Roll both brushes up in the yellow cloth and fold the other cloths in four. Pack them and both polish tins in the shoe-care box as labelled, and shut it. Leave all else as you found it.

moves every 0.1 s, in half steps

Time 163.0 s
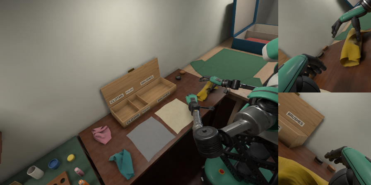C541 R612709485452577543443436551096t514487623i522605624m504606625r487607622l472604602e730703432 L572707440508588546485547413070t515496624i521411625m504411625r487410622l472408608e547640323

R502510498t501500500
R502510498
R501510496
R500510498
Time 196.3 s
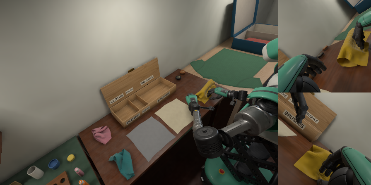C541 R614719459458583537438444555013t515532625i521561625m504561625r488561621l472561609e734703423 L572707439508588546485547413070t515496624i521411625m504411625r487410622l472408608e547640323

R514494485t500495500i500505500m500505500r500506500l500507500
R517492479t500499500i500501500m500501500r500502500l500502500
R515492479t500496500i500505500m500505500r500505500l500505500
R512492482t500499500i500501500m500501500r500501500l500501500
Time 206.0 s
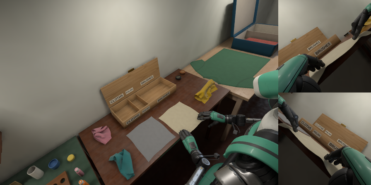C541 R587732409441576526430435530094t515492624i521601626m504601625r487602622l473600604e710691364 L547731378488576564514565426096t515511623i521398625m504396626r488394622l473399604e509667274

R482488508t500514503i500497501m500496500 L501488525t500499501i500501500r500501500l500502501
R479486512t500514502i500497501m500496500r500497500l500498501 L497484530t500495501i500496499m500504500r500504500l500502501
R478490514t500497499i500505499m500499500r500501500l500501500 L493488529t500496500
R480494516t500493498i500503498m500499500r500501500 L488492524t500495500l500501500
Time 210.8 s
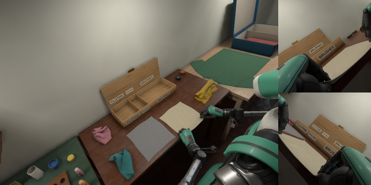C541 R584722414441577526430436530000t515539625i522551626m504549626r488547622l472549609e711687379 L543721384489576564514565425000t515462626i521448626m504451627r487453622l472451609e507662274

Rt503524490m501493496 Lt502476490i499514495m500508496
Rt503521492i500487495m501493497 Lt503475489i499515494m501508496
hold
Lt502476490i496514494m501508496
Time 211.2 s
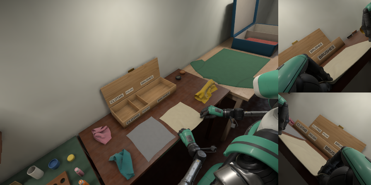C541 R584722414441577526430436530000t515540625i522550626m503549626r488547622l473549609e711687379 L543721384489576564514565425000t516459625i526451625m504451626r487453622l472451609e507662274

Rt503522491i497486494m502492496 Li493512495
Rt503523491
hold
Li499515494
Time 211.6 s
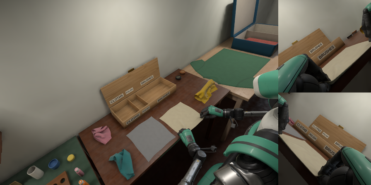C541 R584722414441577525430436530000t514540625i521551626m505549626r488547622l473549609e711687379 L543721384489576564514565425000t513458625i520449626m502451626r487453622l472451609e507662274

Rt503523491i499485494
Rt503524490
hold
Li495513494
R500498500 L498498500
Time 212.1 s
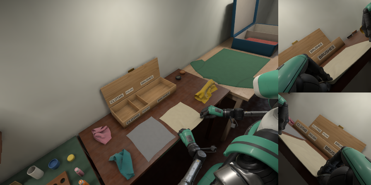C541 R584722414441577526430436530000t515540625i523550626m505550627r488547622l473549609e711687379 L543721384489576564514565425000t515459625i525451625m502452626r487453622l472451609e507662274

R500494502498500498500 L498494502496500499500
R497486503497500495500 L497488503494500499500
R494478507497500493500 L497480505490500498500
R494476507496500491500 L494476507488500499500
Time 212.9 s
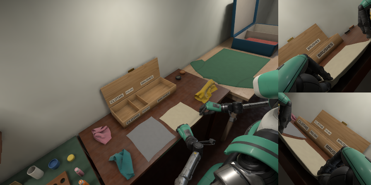C541 R582714416451584521423446534000t515540625i523551626m505550627r488547622l473549609e709678397 L541714386490584553515554417000t516458625i526450626m502452626r487453622l472451609e505656274

R491472512493500484500 L491470512482500498500
R488468516494500482500 L488470516482500498500
R485468519492500482500 L487468522480502497500
R483466523492498480500 L484468523478502497500
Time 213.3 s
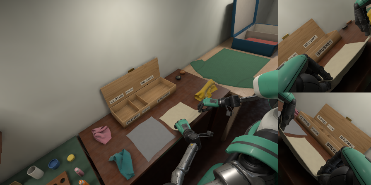C541 R580708419461591517417458536000t515540625i523551626m505550627r488547622l473549609e704674408 L539708389492590542516543411000t516457625i526450626m502452626r487453622l472451609e503651277

R480468524490498479500 L482470525476502497500
R478470526491498477500 L480472526475500494500
R478474526491498477500 L480474526475500494500
R477476528491498477500 L480478526476502497500e492464543
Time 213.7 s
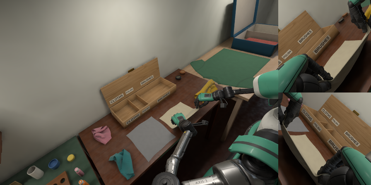C541 R576703423474596511412471537000t515540625i523551626m505550627r488547622l473549609e694673415 L536703393495596528516529406000t516457624i527450626m502452626r487453622l472451609e501645285

R475482527490500479500 L479484528476502497500
R475484527490500479500 L477488528476502497500
R475488529492498480500 L477490528476500497500
R474488531492498480500 L477490530476500497500
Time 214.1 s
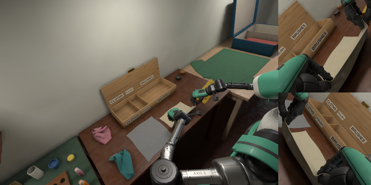C541 R572700428490599504408489537000t515541625i523551626m505550627r488547622l473549609e681674421 L532699399499599511515511402000t516457624i527449626m502452626r487453622l472451609e500639294

R475492529493500478500 L479492530478502497500
R474492531493500478500 L477494530478502497500
R474494531492500480500 L477498530478500497500
R474498531492500482500 L476500532478500497500
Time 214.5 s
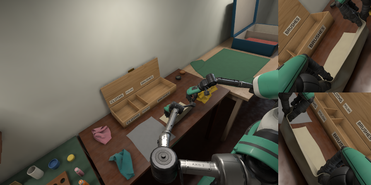C541 R567698434505600498407505537000t515541625i523551626m505550627r488547622l473549609e668673425 L528698405501600495514495401000t516457624i527449626m502452626r487453622l472451609e501636304

R474504533492500482500 L474506533478500499500
R472510535494500480500 L472512535478500499500e515492559
R469518536494500480500 L472520535480498497500
R469524538494500482500 L471524536480498497500
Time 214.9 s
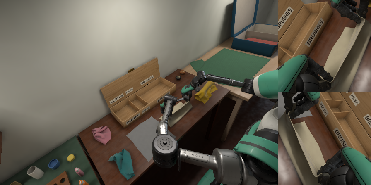C541 R563699439517598493408518536000t515541625i523551626m505550627r488547622l473549609e656671426 L523699410503598482514482403000t516457624i527449626m502451626r487453622l472451609e504634316

R471528536494502482500 L472530535480500497500
R474528533493502484500 L474530533482500500500
R477524528495500487500 L478528526485500501500
R483520521498500491500 L483522519490498500500
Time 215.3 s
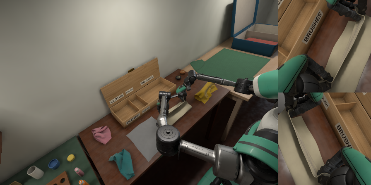C541 R557705446530595487412532534000t515541625i523551626m505550627r488547622l473549609e644668426 L518704418505595469513468406000t516456624i527449626m502451626r487453622l472451609e509637327

R491512512
R499506506500502498500
L497504497500500502500
hold
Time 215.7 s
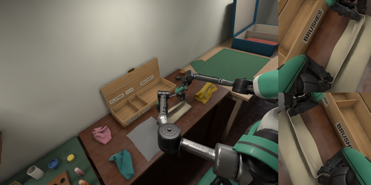C541 R556706448532594487413534534000t515541625i523551626m505550627r488547622l473549609e641667425 L517705419506594467513467407000t516456624i527449626m502451626r487453622l472451609e510638329

R500502500502500500500
hold
hold
R507496495502502502500 L502496490502498502500
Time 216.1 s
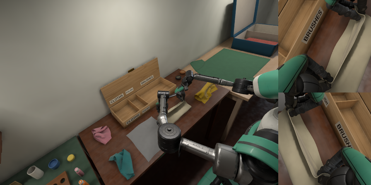C541 R556706448532594487412534534000t515541625i523551626m505550627r488547622l473549609e642667425 L517705419505594467513467407000t516456624i527449626m502451626r487453622l472451609e510638329

R513488489503502505500 L508488483504498501500
R519480480505502507500 L514480474508498502500
R522476474504502509500 L517476471510498502500
R525474473504502511500e543504508 L517476469510498502500e481480457
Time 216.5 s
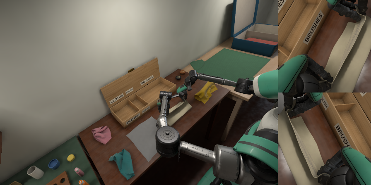C541 R558703445528595489412530536000t515541625i523551626m505550627r488547622l473549609e647669426 L519702416505596471514470406000t516456624i527449626m502451626r487453622l472451609e507636323

R524476475504502511500 L517476469510498502500
R522478476504502509500 L517478471510498502500
R521478478504502509500 L514478473510498502500
R519478478504500509500 L514478473510498502500
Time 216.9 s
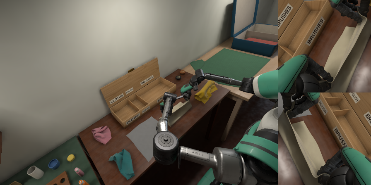C541 R562698440521597492410522537000t515541625i523551626m505550627r488547622l473549609e655669427 L523697411504598478515478404000t516456624i527449626m502451626r487453622l472451609e504633316

R519480478504500509500 L514480474510498502500
R519484480504500509500 L514486476510500502500
R519490482502500509500 L514492476508500500500
R516498483503502507500 L513500478508500500500
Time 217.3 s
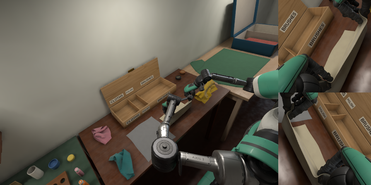C541 R566694435514599495409515537000t515541625i523551626m505550627r488547622l473549609e662670427 L526693406502599485516485402000t516456624i527449626m502451626r487453622l472451609e502632309

R516506485503502507500 L511506480506498501500
R514514485503500507500 L510514482506498501500
R513516487 L510518482504498501500
R511516488501500504500 L510518484504500501500
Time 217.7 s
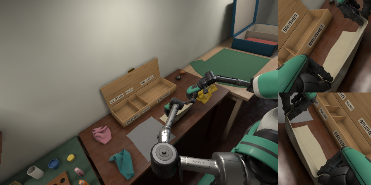C541 R569696432510599496408511538000t515541625i523551626m505550627r488547622l473549609e667671426 L529695403502600490516490402000t516456624i527449626m502451626r487453622l472451609e501633305

R508514492 L505516487
R505508495502502502500 L502510492502500500500
R502504498
hold
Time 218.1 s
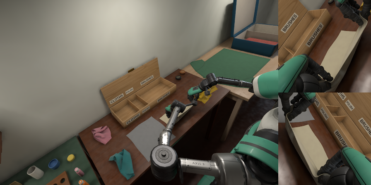C541 R570697430508600497408509538000t515541625i523551626m505550627r488547622l473549609e669672425 L530696401502600492516492402000t516456624i527449626m502451626r487453622l472451609e501634303

hold
hold
hold
R496504509498500498500 L495508505498498500500
R490508516499500496500 L489512512494498499500
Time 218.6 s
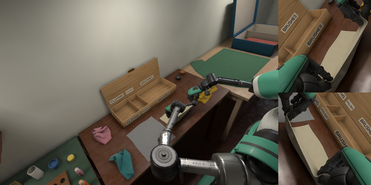C541 R570698431509600496408510538000t515541625i523551626m505550627r488547622l473549609e669672425 L530697402502600492516491402000t516456624i527449626m502451626r487453622l472451609e501634304

R484514523497500493500 L485516519492500500500e504496526
R482518525497502493500 L483518523492500500500
R482520525497500493500 L482520525492500500500
R484520523497500493500 L483524523490500498500
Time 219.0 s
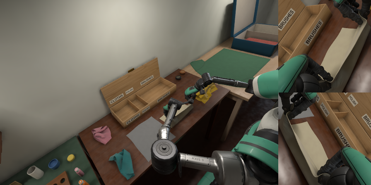C541 R567701435514599494409515538000t515541625i523551626m505550627r488547622l473549609e663672426 L527700406502599486516486402000t516456624i527449626m502451626r487453622l472451609e502634310

R484522523498498491500 L485526521490502498500
R484526523496498491500 L485528519490502500500
R483528523496498491500 L483528519490502500500
R484528523498498491500 L483530521490502500500
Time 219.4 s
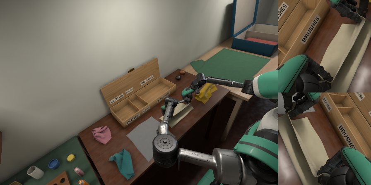C541 R564705439520598491409522535000t515541625i523551626m505550627r488547622l473549609e657672426 L524704410504598479514479403000t516456624i527449626m502451626r487453622l472451609e504636316

R484528523498498491500 L485530521490502500500
R485530521498498491500 L485530519490502500500
R484528523498498491500 L483530519490502500500
R483528523498498491500 L483530521490502500500
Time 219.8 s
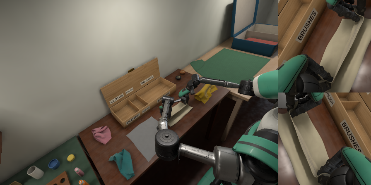C541 R561710443526596490410528533000t515541625i523551626m505550627r488547622l473549609e651672425 L522709414504596473512473405000t516456624i527449626m502451626r487453622l472451609e507639323

R482530525498498491500 L483532523492502500500
R482530525498498491500 L483532523492502500500
R483530523499498494500 L481532520492502500500
R485528521499498494500 L483528519492502500500
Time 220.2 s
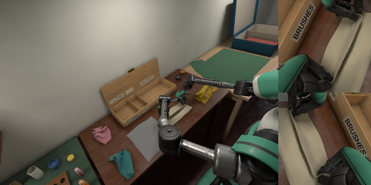C541 R557716448532594488411534531000t515541625i523551626m505550627r488547622l473549609e643671424 L518715419504594467510466406000t516456624i527449626m502451626r487453622l472451609e511643331

R488524518499498494500 L487524513494502501500
R491518514 L490520510496502501500
hold
R499506504 L496508499
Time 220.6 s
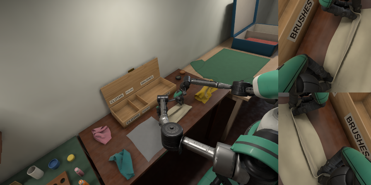C541 R555719450535593488412537530000t515541625i523551626m505550627r488547622l473549609e639670423 L516719422504593463508463407000t516456624i527449626m502451626r487453622l472451609e514645335

hold
hold
L497504497498500500500
R500502502500500498500 L496504499
R499504506 L493504503
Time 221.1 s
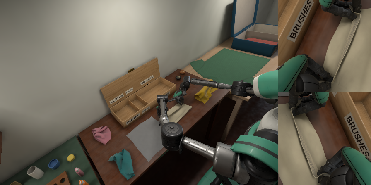C541 R555720451535593488412537530000t515541625i523551626m505550627r488547622l473549609e638670423 L516719422504593463508463407000t516456624i527449626m502451626r487453622l472451609e514645336

R496504509500500498500 L491506504498500502500
R493506513498500498500 L488506508496500501500
R491504514 L488506509
R490506516500500498500 L487506511496498501500
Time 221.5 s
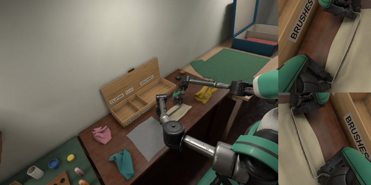C541 R554720452537592487413539529000t515541625i523551626m505550627r488547622l473549609e635668423 L515719423504592462508462408000t516456624i527449626m502451626r487453622l472451609e517646338

R492506517501500496500 L486508509
R493506513 L488508508
R494504509 L489508504498500502500
hold
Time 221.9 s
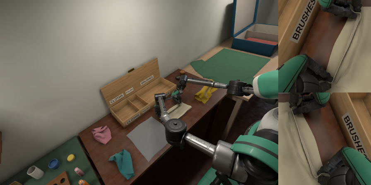C541 R552720455538591487413540529000t515541625i523551626m505550627r488547622l473549609e631666422 L513719426504592461508461409000t516456624i527449626m502451627r487453622l472451609e520647342

hold
hold
R502504502 L497504497
Rt502520492i497487495m500493496r500501500l500501500 L496504499t501482492i493512495m502507496r500499500l500499500
R499504504502500502500t501512496i498493497m499497497r500503500l500503500 L496504501502500500500t500490496i494508497m502503497r500497500l500497500
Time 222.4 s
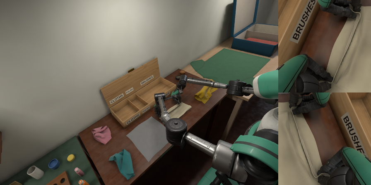C541 R551720455538592487413540529000t515541625i523551626m505550627r488547622l473549609e631666422 L512719426504592460508460409000t516456624i527449626m502451627r487453622l472451609e520647342

R495502505501500504500t500499499i499506500m499507499r500505499l499507500 L495506503504500501500t499504500i496498499m501494499r501494499l500491500
R494502507503502507500t500501500i498501500m500502499r500505500l500505500 L493506505506498501500t500503500i498500499m501497499r500495500l500495500
R492502506503500507500t501495500i498509500m501507499r500507500l500507500 L492504506508498502500t500509500i498494499m502493498r500491500l501495499e495496495
R492504506505500507500t501499500i499505499m500501500r500504500l500503500 L494502507508500502500t501504500i498497499m501497499r500496500l500498500
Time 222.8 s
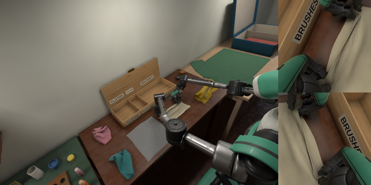C541 R550721457535593488412536530000t514539625i521553627m504554626r488553622l472556609e631667422 L511720428504593464509464407000t515461624i522446625m504446625r488447622l472445609e520647342

R490502508504500509500t501494499i500512498m500506500r500508500l500507500 L494502509510500502500t501509500i498491499m501493500r500492500l500494500
R490500510504502511500t500499500i500502499m500501500r500502500l500502500 L493502511510500500500t500503501i499496500m500497501r500496500
R491500512504502511500t500494500i500505500m500506500r500507500l500507500 L489502512512498501500t500506500i500490500m500492500r500492500l500493500
R489502514505502513500t500497500i500500501m500504500r500504500l500504500 L489504514514498501500t500502500i501492501m499494501r500496500l500495500
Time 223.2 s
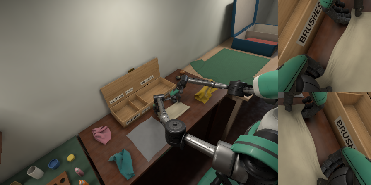C541 R548721458528596490410530531010t515535625i521560625m504559625r488559621l472561609e632668422 L510720430503596471509471405011t515467625i520441624m504441625r488439621l472438609e518647340

R490502516505502513500t500494500i500504501m500506500r500506500l500506500 L489504514514498501500t500504500i501490501m499492501r500496500l500494500
R490502516505502513500t500498500i500501500m500502500r500502500l500502500 L489506514514498501500i501491501m499493501r500498500
R491502514505500513500t500496500i500503500m500503500r500503500l500503500 L489506512514498501500t500503500i501491501m500492501r500498500
R490500510505500513500t500498500 L490506510514500501500t500503500i500491502m500492501r500497500l500497500
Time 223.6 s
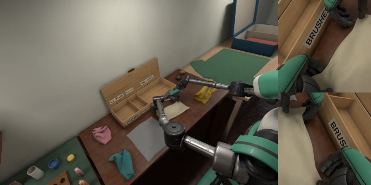C541 R545721462519598494408520533018t515530624i521563625m504564625r488564621l472566609e634669422 L508720434502598481511481402021t515471625i521434624m504435624r488435621l472433609e517648338

R490494508503500513500t500496500i500504500m500504500r500504500l500503500 L492502508512500501500i500492502m500493502
R492488506504500511500t500498500i500502500m500502500r500502500 L494496507512500503500t500504500i500491502m500492502r500496500l500496500
R494480507504500511500t500496500i500504500m500504500r500504500l500504500 L496486507510498502500i500492501m500494501
R495472503504500511500t500498500i500502500m500502500r500502500l500502500 L498474508510500500500t500504500i500494500m500495500r500496500l500497500
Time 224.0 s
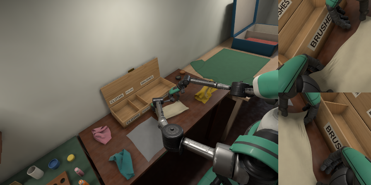C541 R543719463510599497406511533025t515527624i521567626m504567625r487568621l472569609e637671422 L506719436501599489511489401034t515475624i521425626m504426626r488431621l472429609e515648335

R498468502504500511500t500495500i500505500m500505500r500505500l500505500e521496509 L499466504512500501500t500504500i500501500m500499500r500497500l500497500
R500468500504500511500t500498500i500502500m500502500r500502500l501502500 L502466500514500501500t500504500m500501500r500496500l500496500
R505468497505500513500t500494500i500506500m500506500r500506500l501506500 L501468494516500502500t500504500i500502500m500501500r500496500l500495500
R510468494506500518500t501498500i500501500m500501500r500501500l500502500 L502470490518500502500t500503500m500500499e474482461
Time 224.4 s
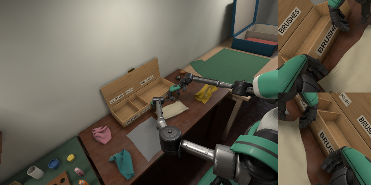C541 R543714464503600499406503533032t514523624i521571626m504571625r487571622l472573609e642671424 L506713436500600497511497401038t515478624i521425626m504425626r488427621l472425609e511646331

R516470491508500520500t501493500i500506500m500506500r500506500l500506500 L502470484520500503500t500505500i500497499m500497499r500495500l500495500
R519470490507500522500t500498500i500501500m500501500r500501500l500501500 L504470481522500503500t500502500i500499500m500499500r500499500l500499500
R519476490506500520500t500494500i500506500m500506500r500506500l500506500 L505474479520500501500t500505500i500496500m500496500r500496500l500496500
R514480491505500515500l500504500 L506480483516500500500i500497500r500497500
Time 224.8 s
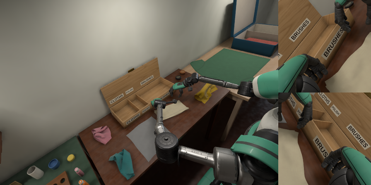C541 R546707462487599505407486533043t515518624i521576626m504576626r487576622l472578609e653674424 L507706433498599513511514402044t515483624i521423626m504424625r488423622l472421609e506643321

R510490494 L502488490
R502496498502500502500 L501496496502500500500
hold
hold
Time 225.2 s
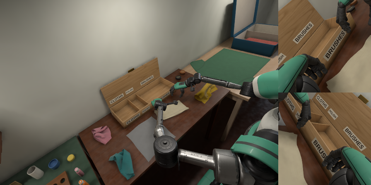C541 R546706461484598506407483533049t515515624i521579626m504579626r487580622l472582609e655675424 L507705432498598517511517402050t515486624i521421625m504421625r488420621l472418609e505643318

R499502494500494500500t500498500i500502500m500502500r500502500l500502500 L491494484502498500500
R496504489498486498500 L481486467504494501500
R493506484499480496500t500494500i500506500m500506500r500506500l500506500 L471478448504492501500
R492504482499478496500t500498500i500502500m500502500r500502500l500502500 L465474437504492501500e483484430
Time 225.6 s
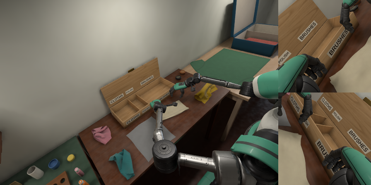C541 R546706460484599505405484527053t515513624i521581626m504581626r487581622l472584609e654675424 L505703428497598519513519403050t515486624i521421625m504421625r488420621l472418609e503643311

R493508478499476494500t500493500i500506500m500506500r500506500l500505500 L459472427504490501500e485484423
R493508478499474494500t500498500i500502500m500502500r500502500l500501500 L460470425506488499500e488486417
R491510475499472494500t500493500i500507500m500507500r500507500l501503499 L464472426506488499500
R491508475499470494500t500498500i500502500m500502500r500502500l500502500 L469474431504488501500i500499500m500499500r500499500
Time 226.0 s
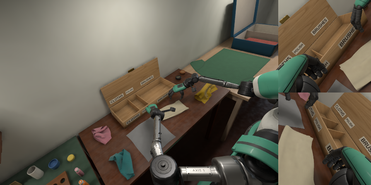C541 R544708455488599501401488508064t515507624i521587626m504587626r487587622l472588609e651674424 L496697411495597523522524405050t515486624i521421625m504421625r488420621l472418609e500640294

R491508475499470494500t500492500i500507500m500507500r500507500l500505498 L473474438504488501500
R491510475499472494500t500497500i500503500m500502500r500503500l500502500 L478478442504488501500t500502500i500498500m500498500r500498500l501498500
R489510477501474494500t500492500i500508500m500508500r500508500l500506498 L482478445504490501500
R491510477501474494500t500497500i500503500m500503500r500503500l500503499 L482478445502488500500t500503500i500498500m500498500r500498500l500497500
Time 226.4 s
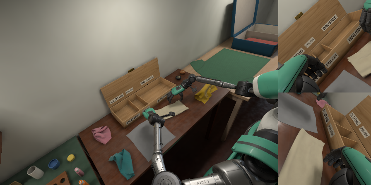C541 R543710450493600499401493488077t515501625i521593626m504593626r487594622l472593608e646673424 L491692399492596526529527408052t515487624i521419625m504419625r488419621l473417609e501639281

R490512479501476494500t500492500i500507500m500508500r500508500l500507497 L484478443502488500500t500503500i500497500m500497500r500497500l500497500
R490512481501478496500t500496500i500503500m500504500r500503500l500504498 L486480444503486503500l500498500
R489514485501482496500t500492499i500507499m500508500r500508500l500507496 L488478444503486503500t501504500i500496500m500496500r500496500l500497500
R492514488501486496500i500506499m500507500r500506500l500505497 L488478446504486501500t501502500i500498500m500498500r500498500
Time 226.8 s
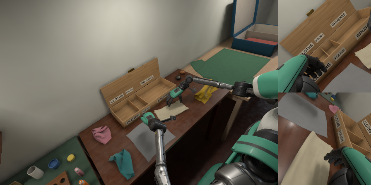C541 R541713446496600499404496472091t515493625i521600626m504600626r487600622l472600605e641672423 L488688388488596527537530412059t515490624i521416625m504416625r487416621l472413609e504639269

R492516492500488498500 L487480448502488500500t500505500i500495500m500495500r500495500l501499500
R492518492500490498500 L489482448502488500500t500502500i500498500m500498500r500498500l500498500
R491524494500492498500t500499500 L491482451502488502500t500506500i500495500m500495500r500495500l500495499
R493526494500494498500 L490482453503488503500t500503500i500498500m500498500r500498500l500497499
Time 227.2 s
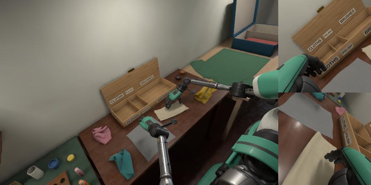C541 R539717444498600499406498465096t515489623i521603625m504606626r487605622l472603603e637672422 L486684377485595528545532416067t515494625i521412625m504412625r487412622l472409609e509638259

R495524495500494500500 L491484457504490501500t500505500i500495500m500495500r500495500l500496498
R497520497 L492486461502490500500i500497500m500497500r500497500l500497499
R498516500 L493486466502490500500t500504500i500496500m500496500r500496500l499494498
R498512500 L495488470502492502500
